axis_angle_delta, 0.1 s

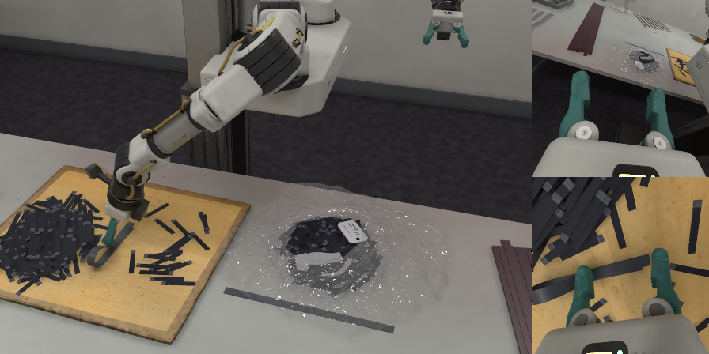R -188 -487 35, -36 12 -93, 4 99 12, 72. L 392 110 261, 8 -97 -23, -100 -8 1, 72. Camera 370 -1316 838, -23 78 -58, 96 28 0

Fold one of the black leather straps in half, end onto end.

right position: 0.0 -0.2 0.0
left position: 0.0 0.0 0.0
